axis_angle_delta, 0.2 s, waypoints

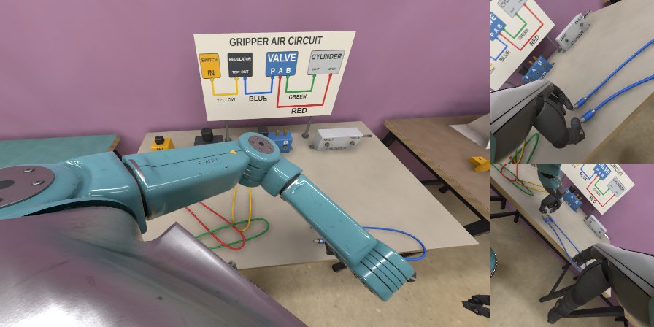R 330 -371 977, 0 0 -100, 73 68 0, 96, tips 15 -12 123, 21 106 124, 4 106 125. L 372 -62 900, 0 0 -100, -83 -55 0, 10, tips 17 -29 106, 18 -65 108, 6 -44 74. Base. Head 34 49. Camera 117 44 1408, 55 37 -75, 56 -83 0

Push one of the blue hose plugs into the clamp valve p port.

right position: 0.0 0.0 0.0
left position: 0.5 -1.0 -2.2; rotation: 0.34 -0.63 -0.69 0.8; thumb: 0.0 0.0 0.0; index: 0.0 0.1 0.0; middle: 0.0 0.0 0.0
